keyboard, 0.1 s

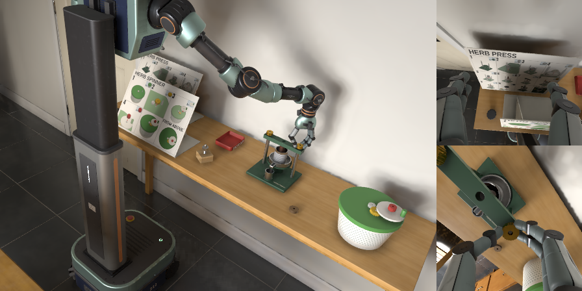R 438 890 1394, -2 100 0, 97 1 25, 18, tips 0 -18 144, 12 16 145, -12 19 146. L -271 700 1924, 28 87 41, 82 0 -57, 126, tips 0 75 145, 12 -74 147, -12 -74 147. Base. Camera 1862, 6 55 83, 100 -10 0

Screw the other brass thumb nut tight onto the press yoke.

R> e12 x15
